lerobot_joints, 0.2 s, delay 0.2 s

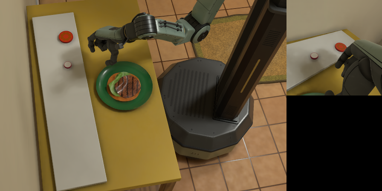R joints -48 14 119 -35 -106 72, 508 321 74, 19 30 -94, 82 -57 -2, 39, tips 18 17 140, 20 97 142, 8 52 90, -13 48 80. Torso joints 596. Camera 293 1211 1423, 2 -49 -87, -98 -17 8
{"j1.pos": -48.4, "j2.pos": 14.4, "j3.pos": 119.2, "j4.pos": -35.0, "j5.pos": -105.7, "j6.pos": 72.1, "grip.pos": 34, "thumb_x.pos": 17.5, "thumb_y.pos": 16.5, "thumb_z.pos": 140.2, "index_x.pos": 19.8, "index_y.pos": 97.0, "index_z.pos": 141.6, "middle_x.pos": 7.8, "middle_y.pos": 52.2, "middle_z.pos": 89.6, "ring_x.pos": -13.4, "ring_y.pos": 48.5, "ring_z.pos": 79.7, "t1.pos": 596.1}

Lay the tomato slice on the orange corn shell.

{"j1.pos": -37.6, "j2.pos": 21.4, "j3.pos": 109.4, "j4.pos": -34.3, "j5.pos": -105.3, "j6.pos": 65.9, "grip.pos": 35, "thumb_x.pos": 19.8, "thumb_y.pos": 15.1, "thumb_z.pos": 140.3, "index_x.pos": 19.8, "index_y.pos": 96.9, "index_z.pos": 141.6, "middle_x.pos": 8.3, "middle_y.pos": 52.4, "middle_z.pos": 89.9, "ring_x.pos": -13.4, "ring_y.pos": 48.6, "ring_z.pos": 80.1, "t1.pos": 596.1}
